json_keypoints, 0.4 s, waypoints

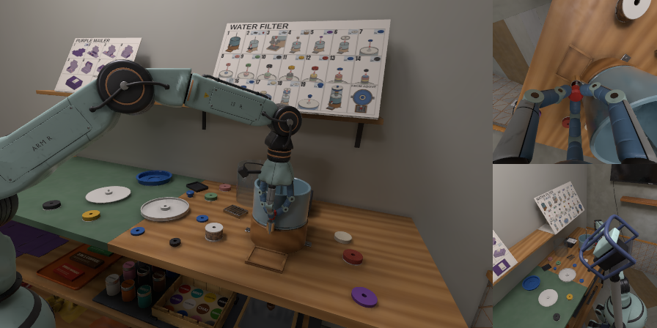R 358 -498 155, 1 2 -100, 100 0 1, 16, tips 0 -14 145, 14 9 146, -14 9 146. Base. Camera -280 -638 484, 90 32 -29, 34 -94 5
{"arm": {"points": [357.3, -500.8, 275.1, 340.5, -498.1, 154.9, 376.4, -498.1, 155.3], "thumb": [0.0, -14.4, 145.4], "index": [14.4, 8.8, 145.7], "middle": [-14.2, 8.5, 145.8]}, "base": [0.0, 0.0, 0.000]}

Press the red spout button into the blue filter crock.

{"arm": {"points": [356.5, -498.6, 274.1, 332.1, -495.9, 153.9, 382.9, -495.8, 154.4], "thumb": [0.0, 14.7, 126.4], "index": [-24.5, -13.2, 108.9], "middle": [23.6, -13.5, 109.0]}, "base": [0.1, 0.0, 0.000]}
